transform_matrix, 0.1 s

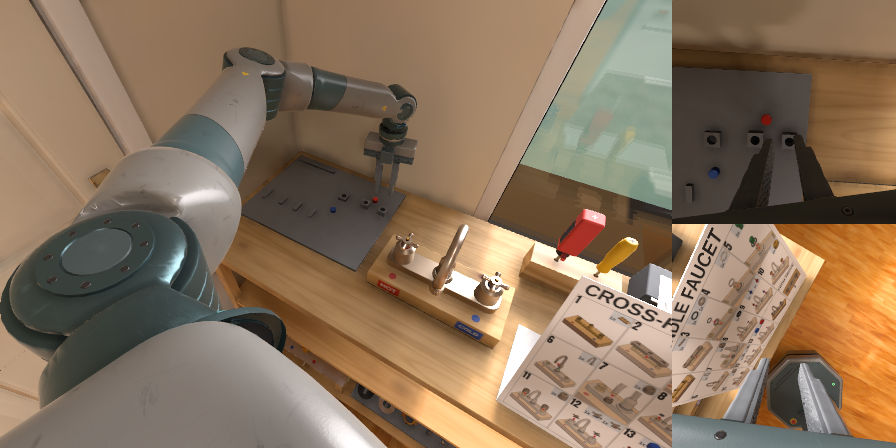R 463 -276 307, 0 0 -100, -82 -58 0, 40. L 673 464 89, -1 -1 -100, 46 -89 0, 27. Base. Head 47 48. Camera 109 58 702, 45 49 -75, 73 -68 0
right matrix: 0.576 -0.817 0.005 0.463 -0.817 -0.576 0.001 -0.276 0.002 -0.005 -1.000 0.307; gripper: 0.040
left matrix: 0.888 0.460 -0.011 0.673 0.460 -0.888 -0.008 0.464 -0.013 0.002 -1.000 0.089; gripper: 0.027
base: 0.000 0.000 0.000
head: 0.825 0.840

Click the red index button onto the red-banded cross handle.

left matrix: 0.909 0.417 -0.007 0.682 0.417 -0.909 -0.002 0.499 -0.007 -0.001 -1.000 0.074
